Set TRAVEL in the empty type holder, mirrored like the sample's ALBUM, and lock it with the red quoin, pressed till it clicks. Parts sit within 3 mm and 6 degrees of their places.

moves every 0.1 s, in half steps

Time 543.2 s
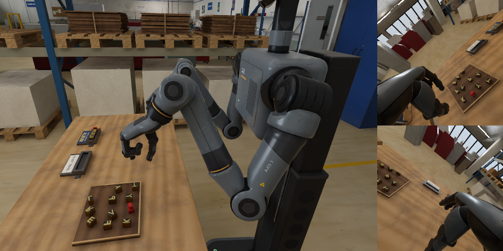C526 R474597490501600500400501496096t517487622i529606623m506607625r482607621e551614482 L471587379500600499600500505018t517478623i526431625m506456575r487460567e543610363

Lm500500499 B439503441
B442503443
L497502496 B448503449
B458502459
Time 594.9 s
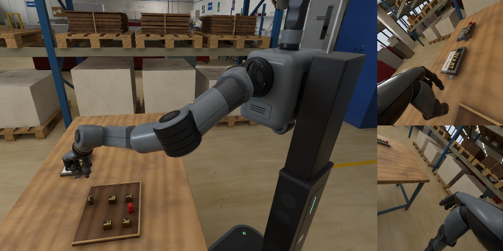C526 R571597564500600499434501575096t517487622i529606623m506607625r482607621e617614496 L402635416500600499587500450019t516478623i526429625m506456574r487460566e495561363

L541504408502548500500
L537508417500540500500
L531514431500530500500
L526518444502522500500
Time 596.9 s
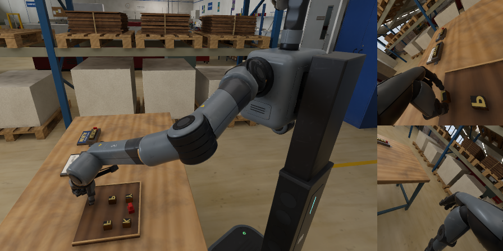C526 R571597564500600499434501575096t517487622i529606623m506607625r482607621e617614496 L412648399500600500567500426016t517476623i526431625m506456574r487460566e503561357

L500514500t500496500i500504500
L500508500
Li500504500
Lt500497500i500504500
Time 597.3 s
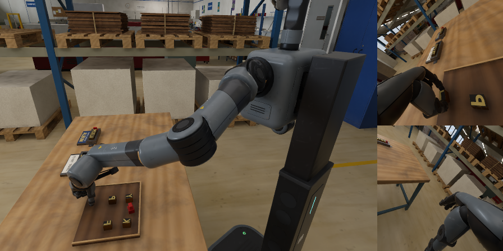C526 R571597564500600499434501575096t517487622i529606623m506607625r482607621e617614496 L412650399500600500567500426012t517474623i525434625m506456574r487460566e503563357

Lt500500501i500499500
Lt501496499i500504499
L500498500t501490498i499510497m500500497r500500497
L500484500t501486496i499515495
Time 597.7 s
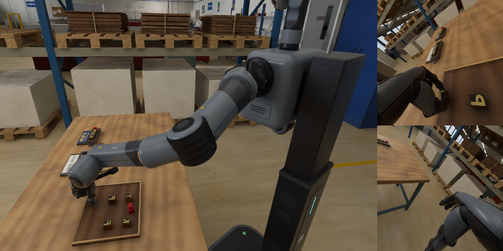C526 R571597564500600499434501575096t517487622i529606623m506607625r482607621e617614496 L412650399500600500567500426010t517472623i525436624m506456573r487460565e503562357

L498466502500498500500m500500497r500500497
R502500500 L490450520500488500500t502485496i499514495m500500497r500500497
L478440545500474500500i499514496m500500497r500500497
L467452572500464498500m500500497r500500497e474478513
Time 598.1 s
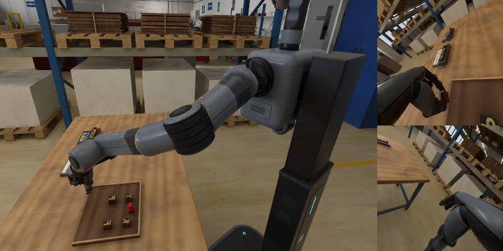C526 R571597564500600499434501575096t517487622i529606623m506607625r482607621e617614496 L409639406500600499576500435009t515472623i525436624m506456569r487460561e501555356

L459468590500458498500t504486496m500500497r500500497e473528528
L451480602502450500500e468566545
L445488611502440500500m500500497r500499498
L442494620500432500500
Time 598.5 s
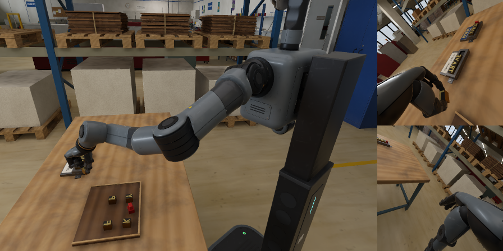C526 R571597564500600499434501575096t517487622i529606623m506607625r482607621e617614496 L398635427501600500595499470009t516472623i525436625m506456566r487459558e494566366

L439496626500430500500
L442500628500432500500i499514495m500499498r500499499
L445504625498436500500
L452506616498444500500
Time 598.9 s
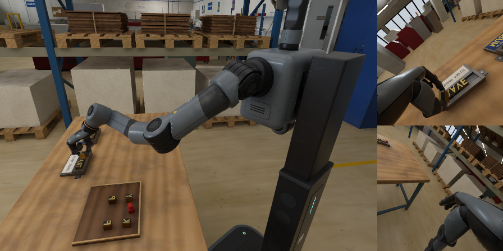C526 R571597564500600499434501575096t517487622i529606623m506607625r482607621e617614496 L385636454501600500598499519009t516472623i525436625m506455564r487458557e481580397

L458508598498454500500
L467516580500464500500
L476522562500476502500
L483524540500484502500
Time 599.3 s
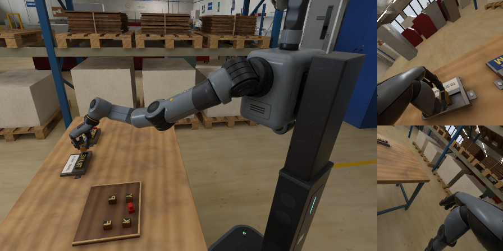C526 R571597564500600499434501575096t517487622i529606623m506607625r482607621e617614496 L377639469500600500591500541009t516472623i525436625m506455563r487458557e477578429

L493524518500492500500
L501518504
L502510500
hold
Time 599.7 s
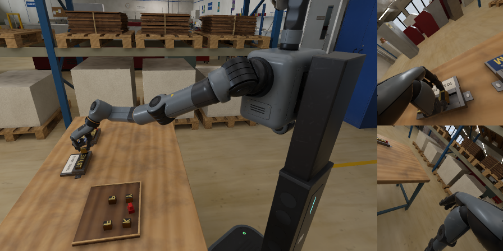C526 R571597564500600499434501575096t517487622i529606623m506607625r482607621e617614496 L377642470500600500590500543009t516472623i525436625m506455563r487458557e477576438

hold
hold
hold
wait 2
L500502500498498502500
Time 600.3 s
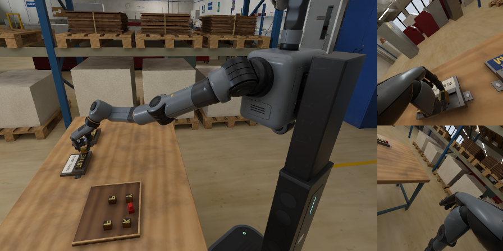C526 R571597564500600499434501575096t517487622i529606623m506607625r482607621e617614496 L377642470500600500590500544009t516472623i525436625m506455563r487458557e477576438

L500506500499496506500
L500510502499496504500
L502512500498498502500t505486496r500499499
L500508500
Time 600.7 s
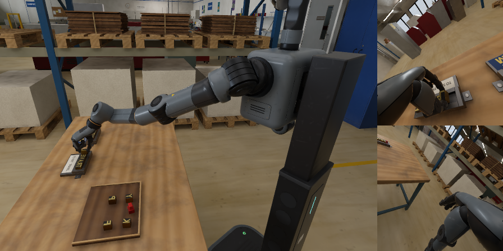C526 R571597564500600499434501575096t517487622i529606623m506607625r482607621e617614496 L377645470497600499589503545010t517472623i525436625m506455563r486457556e478576439

L500510498
L500510500
L500510502
L500508500
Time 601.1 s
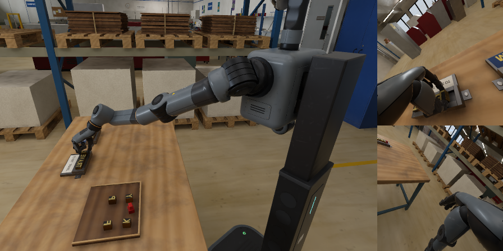C526 R571597564500600499434501575096t517487622i529606623m506607625r482607621e617614496 L377647470497600499589503545010t518472623i525436625m506455563r486457556e479576442

L501506496
L503506493
hold
Lt502486496i499515495
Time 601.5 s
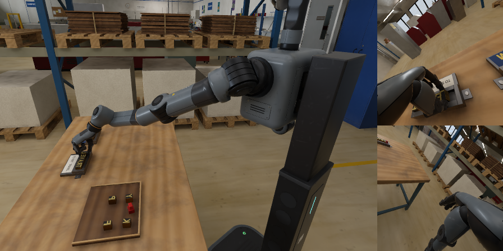C526 R571597564500600499434501575096t517487622i529606623m506607625r482607621e617614496 L377648470497600499589503545010t518472623i525436625m506455563r486457556e479576442

hold
hold
Lt501491498i499510497
L502502500t501498500i500502500
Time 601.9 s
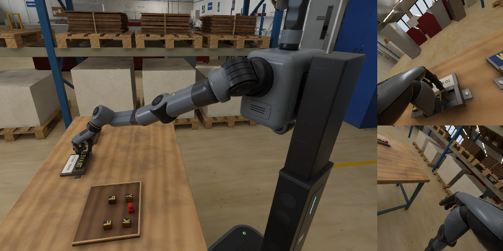C526 R571597564500600499434501575096t517487622i529606623m506607625r482607621e617614496 L377648470497600499589503545010t517472623i525436625m506455563r486457556e479576442

L502500500t500501500i500499500
L502498500t500502500i500499500
L500484500t500503500i500499500
L502470498500502500500t500503500i500498500
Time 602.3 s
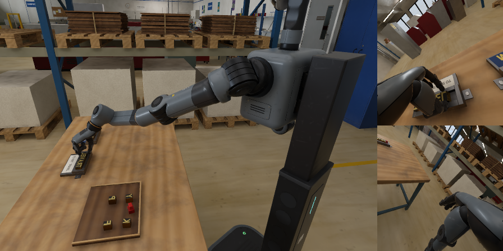C526 R571597564500600499434501575096t517487622i529606623m506607625r482607621e617614496 L377646470497600499589503545014t517474623i525433625m506455563r486457556e479577440

L513464485502508500500t500503500i500497500
L526462468502512498500m500501505r500502504e504536397
L538462454500518498500t500499500i500500499m500500506r500503506e517540391
L552470435500526500500t500499501i500501500m500500506r500502507e536546373
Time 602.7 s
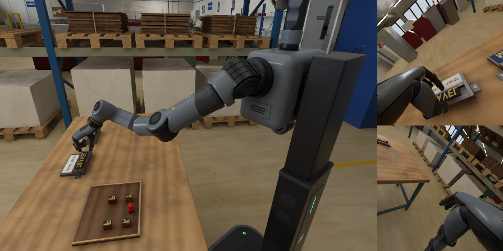C526 R571597564500600499434501575096t517487622i529606623m506607625r482607621e617614497 L384638462497600500594502535016t517476623i525431625m506456568r487459561e480584420

L569478415500534500500t500499500i500501500m500500506r500501506e550538349
L580484400502542498500m500501505r500500504
L586490397502548498500m500501504r500500503
L586496397500550498500m500500502
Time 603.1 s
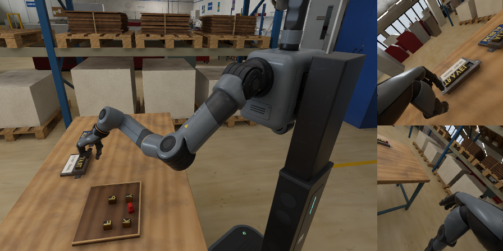C526 R571597564500600499434501575096t517487622i529606623m506607625r482607621e616614497 L401635442498600501600502504014t517475623i525432625m506456574r487460566e493588386

L586500399500552498500
L586502401500552498500
L586500399500554498500e586424387
R502500500 L586500399500552500500e583410402
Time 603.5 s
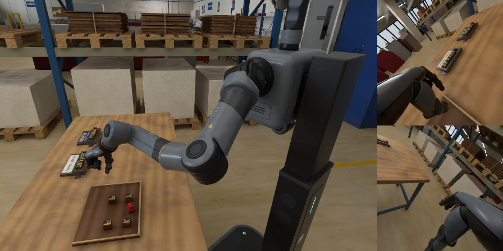C526 R571597564500600499434501575096t517487622i529606623m506607625r482607621e617614497 L420635421499600500594501465015t517475623i525432625m506456575r487460566e511577359

L588502397500550500500
L584504400500546498500e577416438
L579504405500542498500e584452461
R498500502 L571506415500536498500e587490479
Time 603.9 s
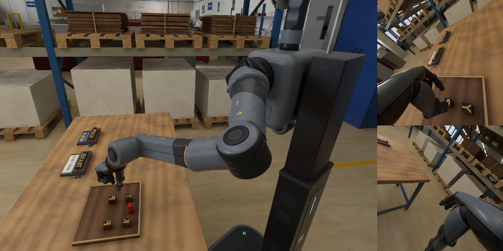C526 R571597564500600499434501575096t517487622i529606623m506607625r482607621e617614496 L440635399499600500575500434015t517475623i525432625m506456575r487460566e534561345

L563506426500528500500e580516494
L550510441500520500500e566524501
L538514454500514498500e548524507
L523520473500508498500e526526509
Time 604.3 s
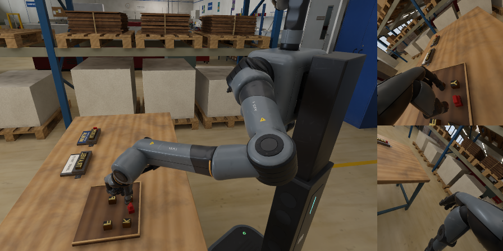C526 R571597564500600499434501575096t517487622i529606623m506607625r482607621e617614496 L448637389499600500567500426015t517475623i525432625m506456575r487460566e544565345

L508520490502504498500e512524510
L502514498
hold
hold
hold
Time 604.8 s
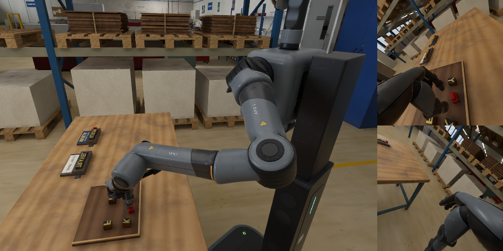C526 R571597564500600499434501575096t517487622i529606623m506607625r482607621e617614496 L449640389500600500566500425015t517475623i525432625m506456575r487460566e545568347

hold
L500500500
L502502502
L507506505e507510505
L510510510500502500500e512520508
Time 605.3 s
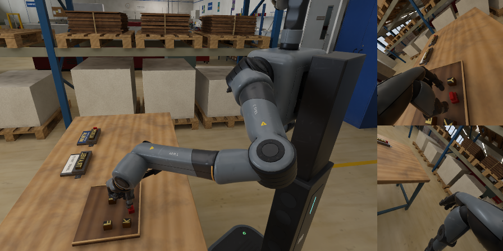C526 R571597564500600499434501575096t517487622i529606623m506607625r482607621e617614496 L449640389500600500566500425015t517475623i525432625m506456575r487460566e546569347

L513514512e512524510
L510516510498502500500e513524512
L505518507e509526515
L502520502i500501500e505524513
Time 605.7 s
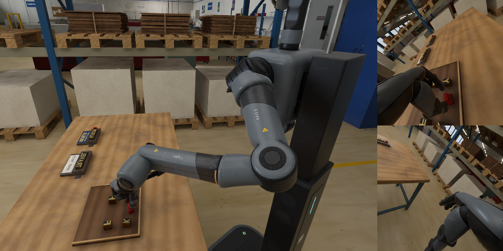C526 R571597564500600499434501575096t517487622i529606623m506607625r482607621e617614496 L451644391500600500565500424015t517475623i525432625m506456575r487460566e548574350

L502522500t500497500i500504499e502518510
L500520500t500499500i500502500
L500514500t500496500i500505500
L500508500
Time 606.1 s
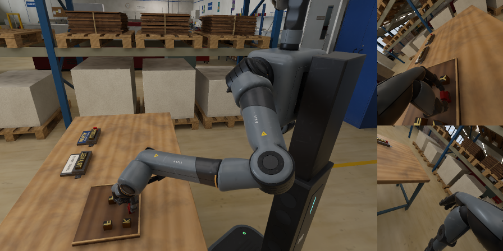C526 R571597564500600499434501575096t517487622i529606623m506607625r482607621e617614496 L451648391500600500565500424011t517473623i525435625m506456575r487460566e548577351

Li499505500
Lt500497500
Lt500499500i500503499
Lt500493498i499508497m500500498r500500498
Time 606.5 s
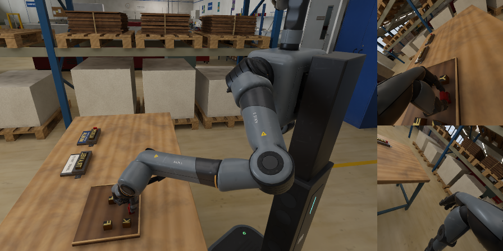C526 R571597564500600499434501575096t517487622i529606623m506607625r482607621e617614496 L451648391500600500565500424008t517471623i525438625m506456575r487460566e548577351

L500498500t501487496i499513495m500500497r500500497
L500484500t501485496i499514495m500500497
L500466502t502486496i499514495m500500497r500500497
L497440505502492500500t503486496m500500497r500500497e516510507
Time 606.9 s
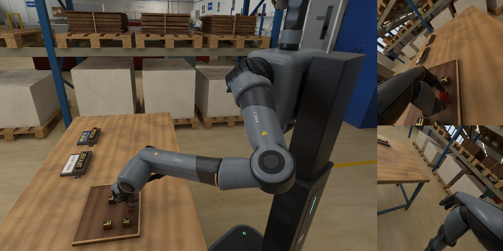C526 R571597564500600499434501575096t517487622i529606623m506607625r482607621e617614496 L451645391500600500565500424005t515469623i525440624m506456571r487460563e549576351

L490418512502484500500m500500497e521534522
L474406532500476500500t504486496m500500497r500500497e497540525
L453406552498468500500e463530518
L433424574500464498500i499514495m500500497r500499497
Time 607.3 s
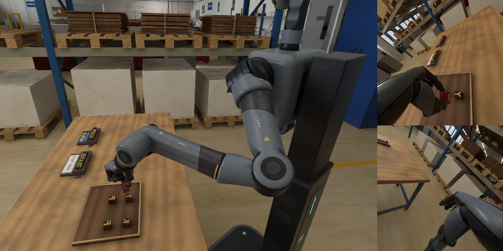C526 R571597564500600499434500575096t517487622i529606623m506607625r482607621e617614496 L446626398500600500578500437005t516469623i525440624m506456568r487460560e548583355

L421448587500460498500
L415470594500458500500m500500497r500499498
L414482599500456500500
L414492601500454500500
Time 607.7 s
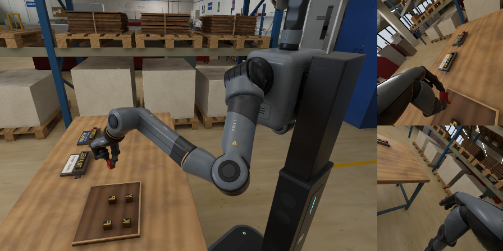C526 R571597564500600499434501575096t517487622i529606623m506607625r482607621e617614496 L428618417501600500593499464005t516470623i525440625m506456564r487458557e525590364

L414498601500454500500t504486496m500499499r500499499
L414500603500454500500
L412500603498454502500
R500500500 L414502601498456502500
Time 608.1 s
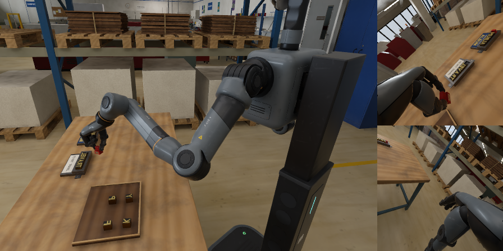C526 R571597564500600499434501575096t517487622i529606623m506607625r482607621e617614496 L408617438500600500600500498006t516470623i525440625m506455563r486457556e501594384

L416502602500458500500
L418502602500460500500
L421502595500464500500
L427502586500470500500
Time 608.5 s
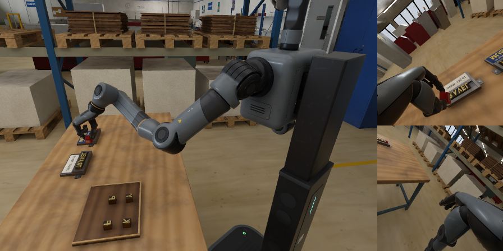C526 R571597564500600499434501575096t517487622i529606623m506607625r482607621e617614496 L390617459501600500596499528006t516470623i525440625m506455563r486457556e484589413

L439502575500478500500
L453502560500484502500
L463504548500488502500
L474506532500492500500
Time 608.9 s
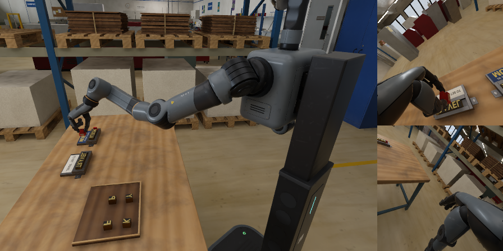C526 R571597564500600499434501575096t517487622i529606623m506607625r482607621e617614496 L378617472500600500591500542006t516470623i525440625m506455563r486457556e477577434

L486504521500496500500
L494504509
hold
hold
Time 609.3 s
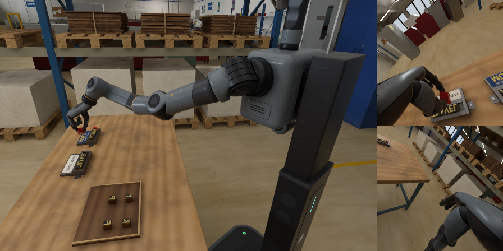C526 R571597564500600499434501575096t517487622i529606623m506607625r482607621e617614496 L376618475500600500590500544006t516470623i525440625m506455563r486457556e476573439

hold
L500502502
R500510500e500510500 L500510502e500508498
R500524500e500524500 L500522500e499524496
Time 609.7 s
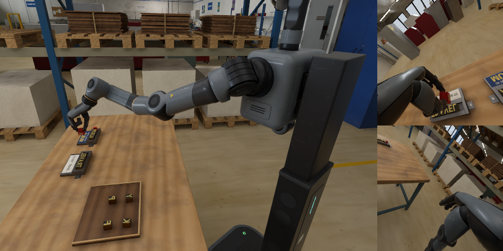C526 R571598564500600499434501575096t517487622i529606623m506607625r482607621e617615496 L376619475500600500590500544006t516470623i525440625m506455563r486457556e476574439

R500538500e500538500 L500538498e500538498
R500548500e503544495 L500550500e502544500
R500554500e506544491 L500554500e502546502
R502546500e503542495 L502544500t505486496e500544500
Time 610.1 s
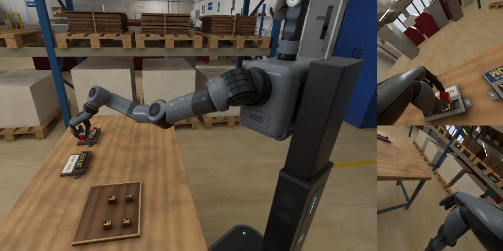C526 R571608564500600499434501575096t517487622i529606623m506607625r482607621e618624495 L376629475500600500590500544006t516470623i525440625m506455563r486457556e476583439

R502540500e500540500 L502538500e500542500
R500538500e498540502 L500538500e500540500
R500540500e500540500 L500540500e500540500
R500534500e497540505 L500534500e500540498
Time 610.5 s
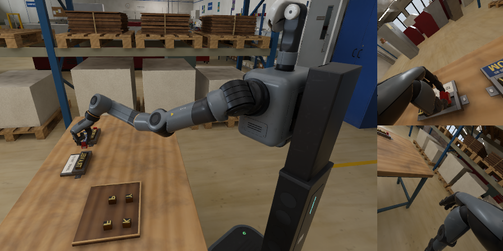C526 R571618564500600499434501575096t517487622i529606623m506607625r482607621e617635495 L376639475500600500590500544006t518470623i525440625m506455563r486457556e476594439

R500520500e492532512 L500520500e498532498
hold
hold
hold
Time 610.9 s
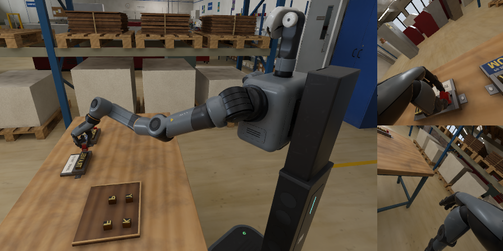C526 R571619564500600499434501575096t517487622i529606623m506607625r482607621e616637497 L376640475500600500590500544006t518470623i525440625m506455563r486457556e476596439

L502500500
hold
L500502500
L498504498
